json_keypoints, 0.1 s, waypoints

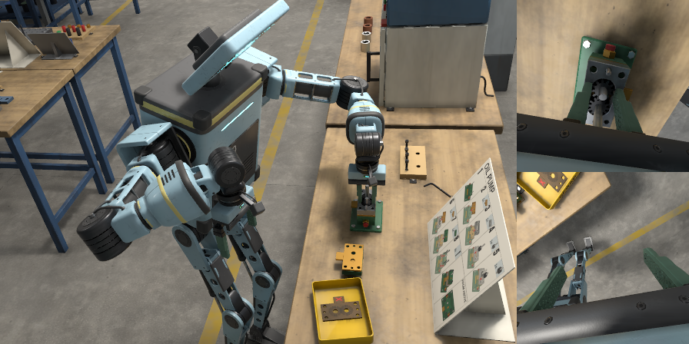R 340 -360 320, -1 0 -100, 0 -100 0, 110. L 460 148 90, 0 -1 -100, -95 -33 0, 31. Base. Camera 956 -1090 1196, -48 65 -59, 85 52 -11
{"right": {"points": [340.6, -360.1, 440.5, 340.0, -295.0, 320.5, 339.9, -425.0, 320.4]}, "left": {"points": [459.7, 149.2, 210.3, 435.8, 140.1, 90.4, 484.0, 156.7, 90.3]}, "base": [0.0, 0.0, 0.000]}

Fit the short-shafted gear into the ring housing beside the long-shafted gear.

{"right": {"points": [339.8, -359.9, 440.6, 340.0, -294.8, 320.6, 339.8, -424.8, 320.5]}, "left": {"points": [460.5, 148.6, 230.3, 417.0, 133.3, 110.6, 502.8, 163.5, 110.1]}, "base": [0.1, 0.4, -0.001]}
